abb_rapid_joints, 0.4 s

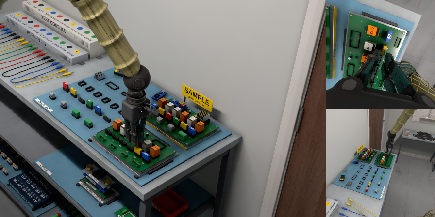R joints 139 23 -26 105 2 -29 58, 620 -596 94, -1 -1 -100, -100 6 1, 16. Torso joints 702. Base. Camera -365 -1565 1147, 63 54 -56, 68 -73 6
MoveAbsJ [139.0,22.6,-25.9,104.8,1.9,-29.5,57.9], vmax, fine, tool0;
g_MoveTo 16.1;
Set_torso [701.6];
Set_base [0.0,0.0,0.0];

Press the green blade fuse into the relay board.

MoveAbsJ [138.4,16.0,-20.7,108.8,4.1,-27.6,63.9], vmax, fine, tool0;
g_MoveTo 29.1;
